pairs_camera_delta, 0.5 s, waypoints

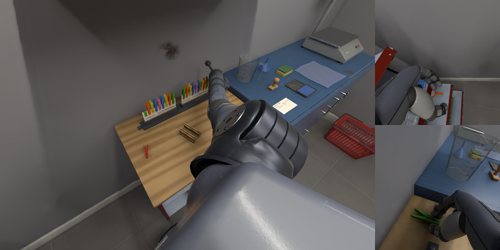R 192 -240 1012, -19 32 93, 87 -39 31, 16, tips 15 30 124, 24 60 126, 7 62 125, -10 40 66, -21 39 59. L -610 365 288, 0 62 79, 93 28 -22, 36, tips 15 -21 124, 24 -72 125, 6 -73 125, -10 -40 66, -21 -39 60. Base. Head -58 52. Camera 664, 0 -62 -79

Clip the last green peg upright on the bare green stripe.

R: position x=+0 y=+0 z=+0 rotation rx=-0.1 ry=-0.1 rz=+0.1 grip=-9 thumb thumb_x=+0 thumb_y=+2 thumb_z=-1 index index_x=+0 index_y=-5 index_z=-1 middle middle_x=+0 middle_y=-9 middle_z=+0 ring ring_x=+0 ring_y=+0 ring_z=+0 little little_x=+0 little_y=+0 little_z=+0 | L: position x=+0 y=+0 z=+0 grip=-1 thumb thumb_x=+0 thumb_y=+1 thumb_z=+0 index index_x=+0 index_y=+0 index_z=+0 middle middle_x=+0 middle_y=+0 middle_z=+0 ring ring_x=+0 ring_y=+0 ring_z=+0 little little_x=+0 little_y=+0 little_z=+0
